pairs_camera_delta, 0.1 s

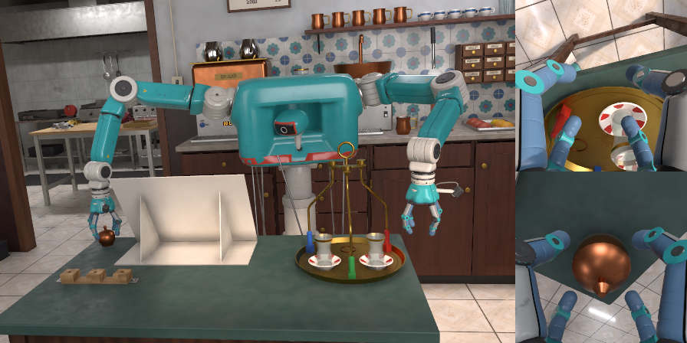R -522 208 1668, 5 97 22, -94 -2 34, 76, tips 0 -45 123, 44 0 123, 0 45 123, -45 0 123. L 446 152 1318, 5 97 23, 37 20 -91, 63, tips 0 38 123, 38 0 123, 0 -38 123, -38 0 123. Base. Camera 575, -7 -97 -22

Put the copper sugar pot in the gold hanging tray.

R: position x=+1 y=+15 z=+3 rotation rx=+0.0 ry=+0.0 rz=+0.1 grip=-9 thumb thumb_x=+0 thumb_y=+5 thumb_z=+0 index index_x=-5 index_y=+0 index_z=+0 middle middle_x=+0 middle_y=-5 middle_z=+0 ring ring_x=+5 ring_y=+0 ring_z=+0 | L: position x=+0 y=+0 z=+0 rotation rx=+0.0 ry=+0.1 rz=+0.0 grip=-1 thumb thumb_x=+0 thumb_y=+0 thumb_z=+0 index index_x=+0 index_y=+0 index_z=+0 middle middle_x=+0 middle_y=+0 middle_z=-1 ring ring_x=+1 ring_y=+0 ring_z=+0
